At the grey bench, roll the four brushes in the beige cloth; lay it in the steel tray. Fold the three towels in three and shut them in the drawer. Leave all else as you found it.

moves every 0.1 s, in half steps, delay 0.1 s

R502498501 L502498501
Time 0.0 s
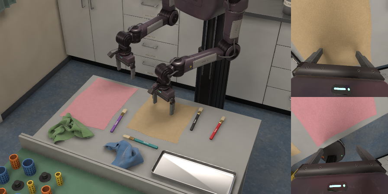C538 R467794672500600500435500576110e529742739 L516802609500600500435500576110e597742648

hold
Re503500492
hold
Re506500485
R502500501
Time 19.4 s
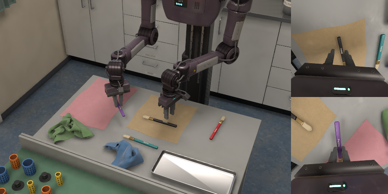C538 R462793603500600500407500463015e499741685 L523794584500600499431499428032e594741639

R544500496500480500500 L566490484500534500500
R545500495500480500500 L566492484500534500503
R545498495500480500500 L563494486500534500500
R545498495500480500500 L561496487499534498500
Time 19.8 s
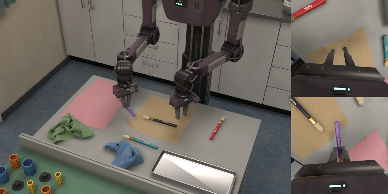C538 R471793602500600500414500449015e500742687 L537792580499600500415499448032e600742644

R545498494500480500500 L557498487499532498500
R544500492500480500500 L552498490500532500500
R545500494500480500500 L549498494500534500500
R548500492500480500500 L549500494500534500500
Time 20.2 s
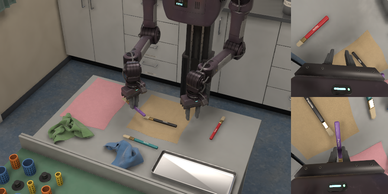C538 R481793600500600500423500437015e501742687 L549792577499600499404499471035e604742649

R552500490499480498500 L549500494500534500500
R553502489499480498500 L550500495499534498500
R553502489500480500500 L550500495499532498500e493498516
R553504489500480500500 L550502495500532500500e488498516
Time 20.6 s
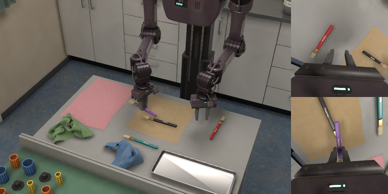C538 R492794598500600500433500425015e502741686 L560792576500600499400500497035e605742654

R553504489500480500500 L546502497500534500500
R552506487500480500500 L543502499499534498500
R549506489500480500500 L538502499499532498500
R544506489499480498500 L534504500500532500500
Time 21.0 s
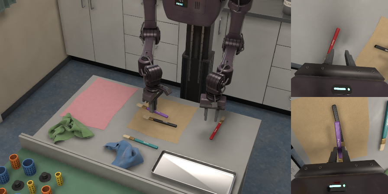C538 R504795595499600500446500416015e502741684 L570793575500600499403500523035e603741658

R541508491499482498500 L529504498500532500500
R534510491498482501500 L523508501500532500500
R527518492 L517522502500522500500
R522524495499496498500 L513532502500512500500
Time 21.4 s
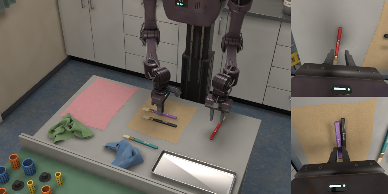C538 R512797592499600500458499409015e502741681 L576795574499600499411500545035e602741660

R512516498 L507522501499506498500
L501508502
hold
hold
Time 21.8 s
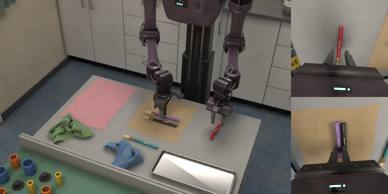C538 R515800591500600499458500409015e501740679 L577799574500600499413500549035e604741659

hold
R499498503501500502500
L499498503
L496498502
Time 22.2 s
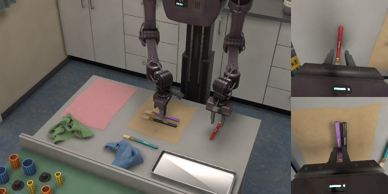C538 R514800592499600500458500409015e501740679 L577799574500600499413500548035e604741659

hold
hold
hold
R501502502 L501506502
R501504502 L501516502500500500497
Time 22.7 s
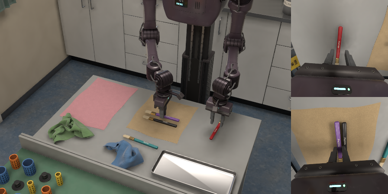C538 R514800592499600500458500409015e501740679 L576799574500600499412500548035e604741659

R500504500499502498500 L501520502
R498504501 L501518502500500500500
R498504501 L501518502
R498504501 L501516502
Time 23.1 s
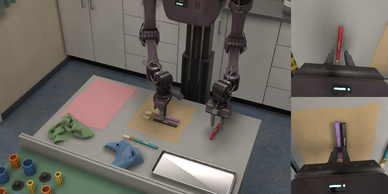C538 R515802591500600500458500409015e501740679 L577803574500600500413500548032e606741658

L501510502
R499500503 L499502503
L499498503500500500500
hold
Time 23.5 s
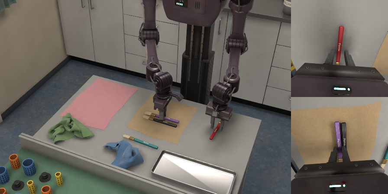C538 R514802591500600500458500409015e500740679 L577805574500600500413500548032e607741657

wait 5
R499498503500500500511 L498498501500500500496
hold
R499500503
hold
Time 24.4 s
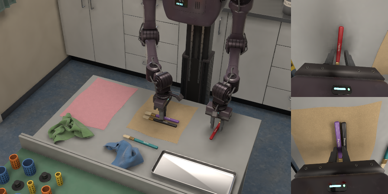C538 R514802591500600500458500409015e500740679 L577805574500600500413500548032e607741657

hold
R499498503 L501498502500500500496
hold
L499498503500500500496
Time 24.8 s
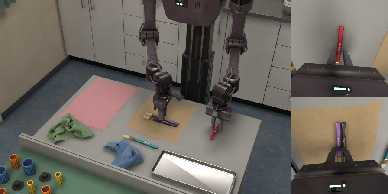C538 R514802591500600500458500409026e500740679 L577805574500600500412500548024e607741657

hold
L499500503500500500496
hold
L501498502500500500496
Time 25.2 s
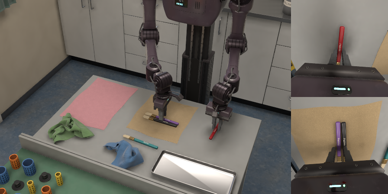C538 R514802591500600500458500409026e500740679 L577805574500600500412500548016e607741657

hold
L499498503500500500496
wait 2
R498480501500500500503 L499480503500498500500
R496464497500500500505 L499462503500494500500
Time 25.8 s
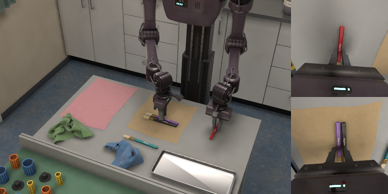C538 R514802591500600500458500409026e500740679 L577805574500600501412500548015e606741657

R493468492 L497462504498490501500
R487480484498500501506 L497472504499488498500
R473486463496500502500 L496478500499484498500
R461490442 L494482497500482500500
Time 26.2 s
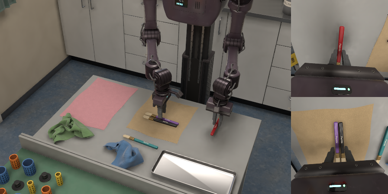C538 R513796589500600499457499409032e502740677 L577798574500600500409500542015e604741659

R451492429496502502500 L493486495500480500500
R449494423495502503500 L493488495500480500500
R450496427494502501500 L494488497500480500500
R454498434494502501503 L493486499500480500500
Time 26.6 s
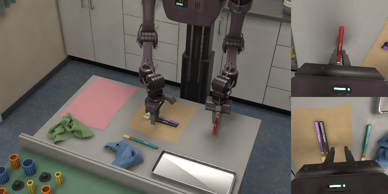C538 R503795574498600497457497410032e497735664 L575795573500600500404500529015e603741658

R458504441495502503500 L493486499500478500500
R460512444495502503504 L490488499500474500500
R465520449494502501500 L489490497498474501500
R468522454492502502500 L490490499500476500500
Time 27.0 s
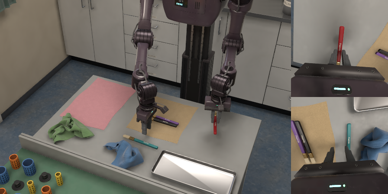C538 R494797560497600494455493411036e492728651 L573793572500600500401500512015e603741657

R478512473 L494494501500486500500
hold
hold
hold
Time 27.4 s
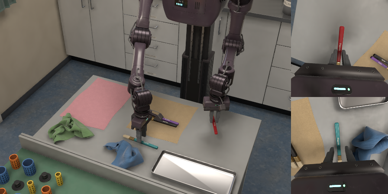C538 R489800553496599491455490411036e490722645 L572792571500600500400500500015e603741657

hold
hold
R499510503502500499497
R497520504506500499496
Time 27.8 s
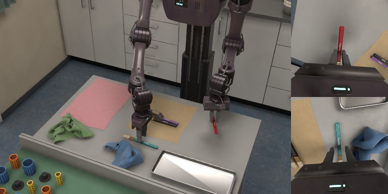C538 R489800553496599490455490411036e490723645 L572792572500600500400500501015e603741657

R498524505508500498500
R497520504505500497500
R498512505
hold
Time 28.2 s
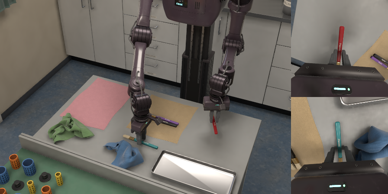C538 R488805553498600495455495411032e490718640 L572792571500600500400500501015e603741657

hold
hold
hold
hold
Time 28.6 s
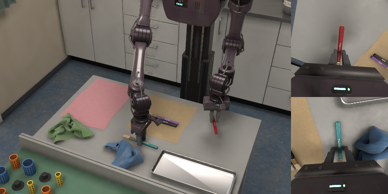C538 R489806553498600495455495411032e491717640 L572792572500600500400500501015e603741657

hold
hold
R500496504
R499496507
R499496507
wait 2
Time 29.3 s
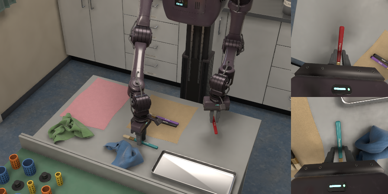C538 R488805554498600495455495411032e490718640 L572792572500600500400500501015e603741657

R499498503500500500496
hold
hold
R500496504500500500496
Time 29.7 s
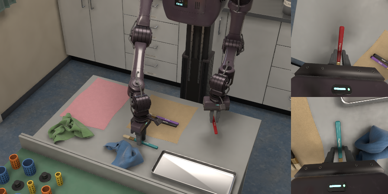C538 R488805554498600495455495411028e490718640 L572792572500600500400500501015e603741657

hold
R500498504500500500496
hold
R502496504500500500496
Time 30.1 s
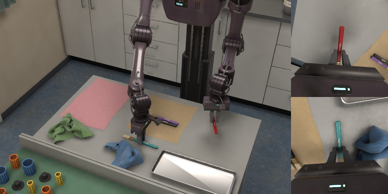C538 R488805554498600496455495411020e490718640 L572792572500600500400500501015e603741657

hold
R500496504498500501496
hold
R498498505500500500496
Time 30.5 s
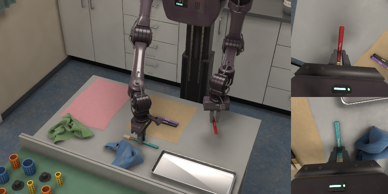C538 R489805554497600495455495411015e490718640 L572792572500600500400500501015e603741657

R499498503
hold
hold
hold
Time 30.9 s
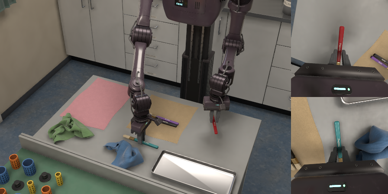C538 R489805554497600495455495411015e490718640 L572792572500600500400500501015e603741657

R501478506
R503460510
R505458513
R512464521501498497500
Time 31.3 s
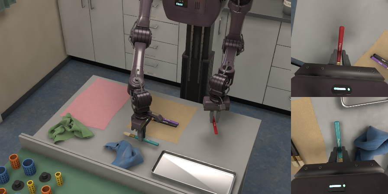C538 R489800554497600495455494411015e490720643 L572792571500600500400500501015e603741657

R529470544503498496500
R545478564504498498500
R554484577504498500500
R557490583504498500500
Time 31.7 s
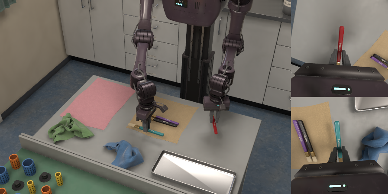C538 R496794564499600497456496410015e493729653 L572792572500600500400500501015e603741657

R559500586504498498500
R558508584504498498500
R548512570504498498500
R533514552504498498500
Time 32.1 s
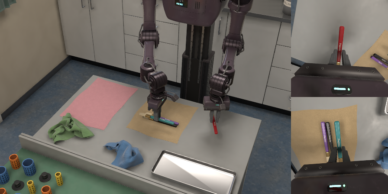C538 R509795582499600499457499410015e500737669 L572792572500600500400500501015e603741656

R518518529
R507522512
R500514504
R499504503
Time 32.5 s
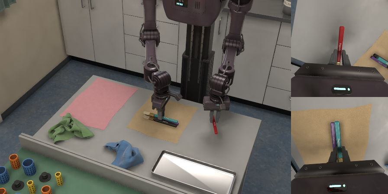C538 R512799587500600500458500409015e501739674 L572792572500600500400500501015e603741656

hold
hold
hold
hold
R500500500
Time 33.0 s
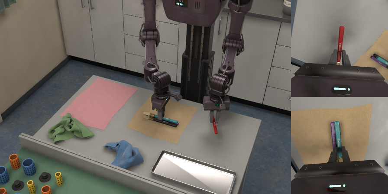C538 R512799588500600500458500409015e501739675 L572792572500600500400500501015e603741656

hold
hold
hold
R499502503
R499506503
